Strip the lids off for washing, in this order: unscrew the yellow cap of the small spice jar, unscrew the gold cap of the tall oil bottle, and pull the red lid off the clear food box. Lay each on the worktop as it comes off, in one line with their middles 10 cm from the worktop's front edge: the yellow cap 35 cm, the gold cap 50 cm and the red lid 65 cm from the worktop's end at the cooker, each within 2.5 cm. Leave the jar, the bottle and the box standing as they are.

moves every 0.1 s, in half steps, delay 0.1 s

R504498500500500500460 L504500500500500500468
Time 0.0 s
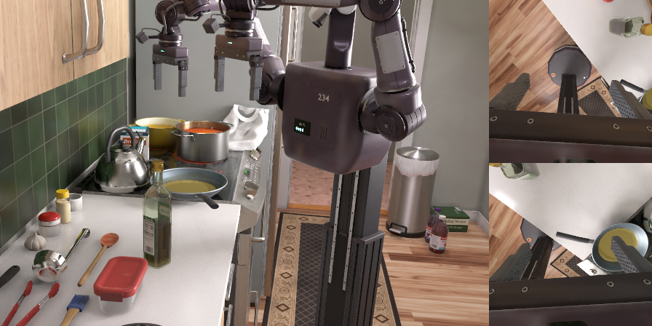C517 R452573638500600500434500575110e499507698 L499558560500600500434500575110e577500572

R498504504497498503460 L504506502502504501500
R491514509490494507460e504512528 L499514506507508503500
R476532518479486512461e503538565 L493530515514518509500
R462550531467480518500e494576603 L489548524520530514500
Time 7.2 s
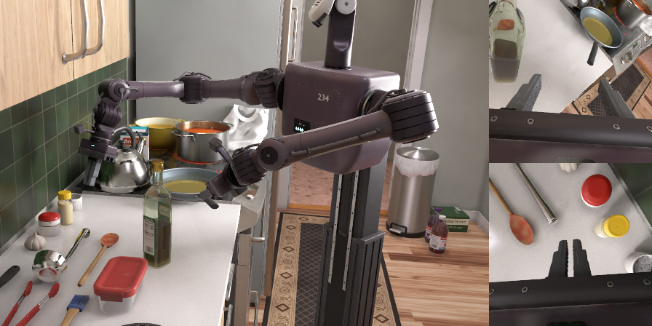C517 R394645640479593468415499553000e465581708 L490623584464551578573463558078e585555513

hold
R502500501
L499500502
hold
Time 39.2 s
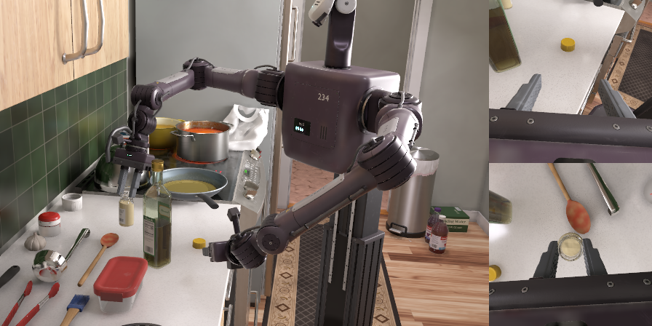C517 R420648627483593468412500547032e467569714 L494662577469543585594500534078e577579514

R405498544499512502500
R407502545502512501500
R405502544502512501500
R404502542499510502500
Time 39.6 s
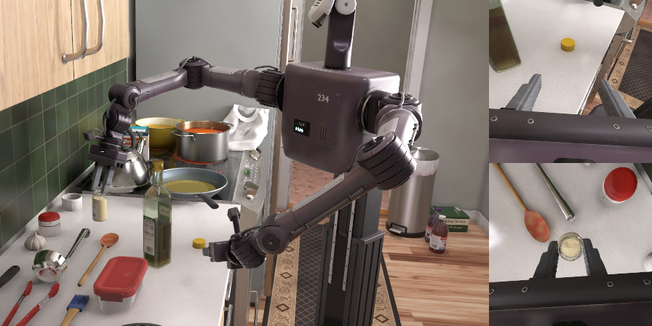C517 R398649637480593469416500554032e465567710 L494662577469543585594501534078e577579514

R406504542499510502500
R407502543501512503500
R422506536502512501500
R444514527500508500500
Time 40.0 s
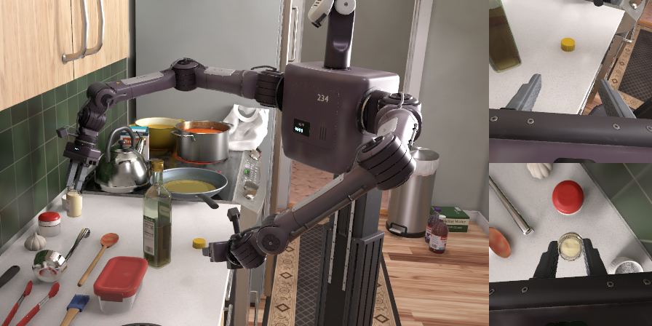C517 R376650646478593471421500561032e459567700 L494662577469543585594500534078e577579514

R466520517501504503500
R487526509501502503500
R501524503
R505516503
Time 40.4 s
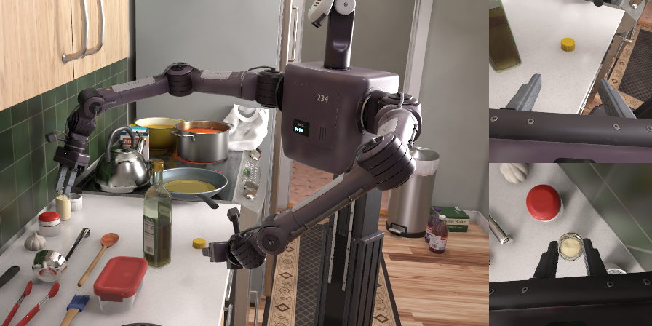C517 R369656649477593472422500563032e456570691 L494663577470543585594500534078e577579514

R506506501
R505500498 L503498499
hold
R504500500
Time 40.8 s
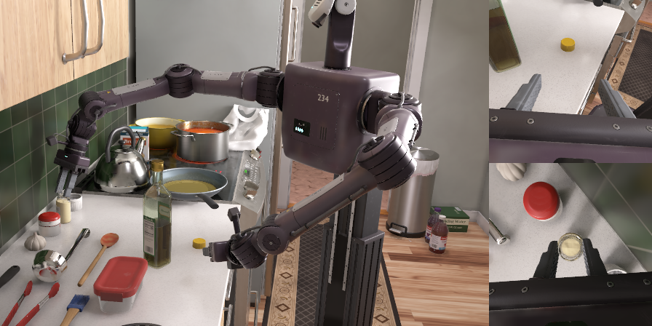C517 R369658649476593472423499563032e456571691 L494662577469543585594501534078e577579514

hold
R504502500500500500535 L503498499500500500519
hold
hold
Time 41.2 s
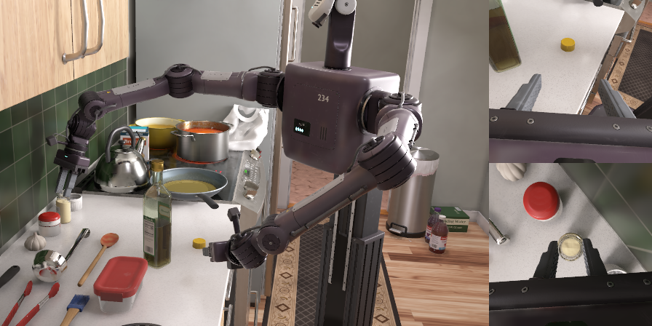C517 R369658649476593472422499563032e456571690 L494662576470543585594500533078e577579514

L502500501
hold
R504496500
hold
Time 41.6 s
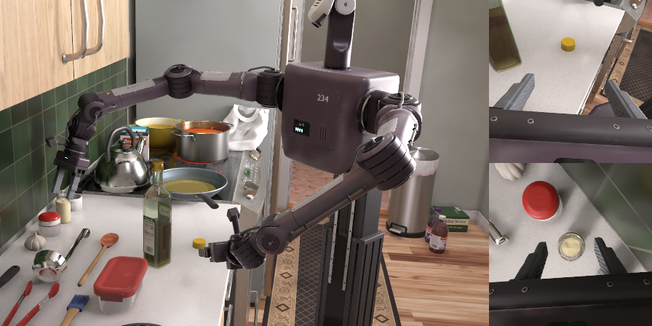C517 R369659649477593472422500563067e456571690 L494663577470543585594500534097e577579514

hold
L504498500
hold
hold
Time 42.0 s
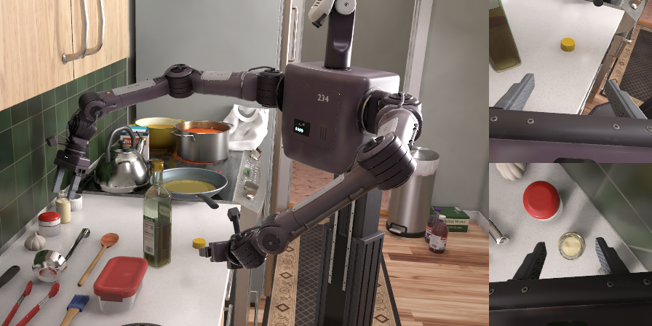C517 R369658649476593472423500563067e456571690 L494662577470543585594500534097e577579514

hold
R506492501
R507484503e500490496
R510468507e503484503
